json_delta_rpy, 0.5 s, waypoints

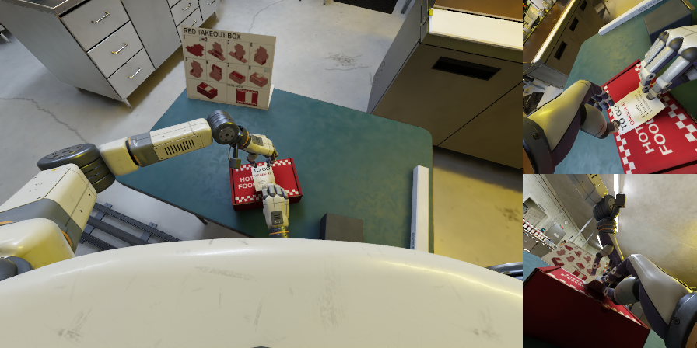R 382 -17 858, 88 12 -47, 46 7 88, 0, tips 15 40 124, 22 50 125, 4 51 125, -13 48 121, -28 49 109. L 473 -2 872, 0 0 -100, -18 98 0, 31, tips 15 -24 124, 21 -70 125, 4 -70 125, -13 -71 121, -27 -73 109. Base. Head 0 62. Camera 114 0 1472, 47 0 -88, 0 -100 0

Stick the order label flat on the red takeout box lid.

{"right": {"position": {"x": 2.4, "y": -0.1, "z": 4.8}, "rotation": {"roll": 0.0, "pitch": 0.1, "yaw": 0.0}, "grip": 0.10, "thumb": {"thumb_x": 0.1, "thumb_y": -10.0, "thumb_z": 0.1}, "index": {"index_x": 0.1, "index_y": 11.1, "index_z": 0.1}, "middle": {"middle_x": -0.1, "middle_y": 9.9, "middle_z": -0.1}, "ring": {"ring_x": 0.0, "ring_y": 10.0, "ring_z": -0.1}, "little": {"little_x": -0.9, "little_y": 12.1, "little_z": 0.5}}, "left": {"position": {"x": -1.4, "y": -2.4, "z": -32.5}, "thumb": {"thumb_x": 0.0, "thumb_y": -0.8, "thumb_z": -0.3}, "index": {"index_x": 0.0, "index_y": 0.5, "index_z": -0.1}, "middle": {"middle_x": 0.0, "middle_y": 0.5, "middle_z": -0.5}, "ring": {"ring_x": 0.0, "ring_y": -0.2, "ring_z": 0.0}, "little": {"little_x": 0.0, "little_y": 0.2, "little_z": 0.0}}, "base": {"forward": 0.0, "left": 0.1, "turn_left": 0.0}}
